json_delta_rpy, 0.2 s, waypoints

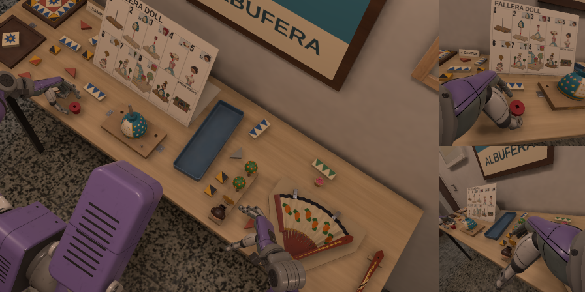R 441 -171 156, -18 68 -71, 97 26 0, 96, tips 15 -12 123, 21 106 124, 4 106 125, -13 107 122. L 501 514 37, 10 -63 -77, -99 -16 0, 32, tips 15 -14 124, 15 -79 125, 7 -43 74, -10 -40 66. Base. Camera 65 -292 1383, 40 22 -89, 58 -81 6

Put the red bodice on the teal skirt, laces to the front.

{"right": {"thumb": {"thumb_x": 0.0, "thumb_y": 0.1, "thumb_z": 0.0}}, "left": {"position": {"x": 1.5, "y": -5.9, "z": -7.6}, "rotation": {"roll": -0.1, "pitch": -0.1, "yaw": 0.0}, "grip": 0.28, "thumb": {"thumb_x": -0.1, "thumb_y": -3.5, "thumb_z": 0.0}, "index": {"index_x": 0.1, "index_y": 5.0, "index_z": 0.0}, "middle": {"middle_x": 0.0, "middle_y": 0.0, "middle_z": -0.8}, "ring": {"ring_x": 0.0, "ring_y": 0.0, "ring_z": 0.1}}}
